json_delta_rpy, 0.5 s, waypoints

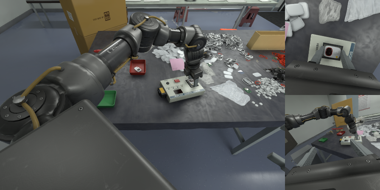R 447 -118 1002, 8 99 -7, 100 -9 -4, 110. L 715 230 809, 26 -16 -95, -52 -85 0, 53. Camera 106 54 1335, 47 45 -76, 69 -72 0

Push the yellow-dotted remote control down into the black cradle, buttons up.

{"right": {"position": {"x": 0.2, "y": 0.1, "z": 0.0}}, "left": {"position": {"x": -0.4, "y": -0.3, "z": 0.8}, "grip": 0.62}}
